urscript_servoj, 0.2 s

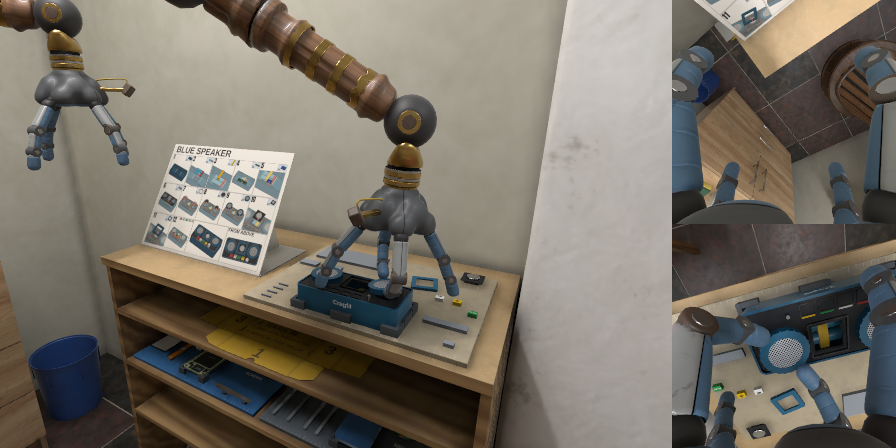R joints -24 101 120 112 90 63 76, 570 -408 70, -2 8 -100, 95 33 1, 51, tips 0 -35 167, 116 0 177, 0 36 167, -121 0 175. L joints 61 99 -91 116 -83 85 -35, 610 297 261, 0 0 -100, 0 -100 0, 195, tips 0 110 179, 110 0 179, 0 -110 179, -110 0 179. Torso joints 411. Camera -52 -509 373, 91 29 -29, 30 -95 1
servoj([-0.4274, 1.7619, 2.1017, 1.9571, 1.5743, 1.0954, 1.3318]) # right
rq_move(189) # right
set_thumb([0.000, -0.035, 0.167]) # right
set_index([0.116, 0.000, 0.177]) # right
set_middle([0.000, 0.036, 0.167]) # right
set_ring([-0.121, 0.000, 0.175]) # right
servoj([1.0611, 1.7207, -1.5867, 2.0219, -1.4457, 1.4906, -0.6155]) # left
rq_move(0) # left
set_thumb([0.000, 0.110, 0.179]) # left
set_index([0.110, 0.000, 0.179]) # left
set_middle([0.000, -0.110, 0.179]) # left
set_ring([-0.110, 0.000, 0.179]) # left
set_torso([0.411])

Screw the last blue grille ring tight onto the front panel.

servoj([-0.3872, 1.7759, 2.1210, 1.9675, 1.6104, 1.1196, 1.6969]) # right
rq_move(208) # right
set_thumb([0.000, -0.028, 0.164]) # right
set_middle([-0.002, 0.023, 0.161]) # right
set_ring([-0.121, 0.000, 0.176]) # right
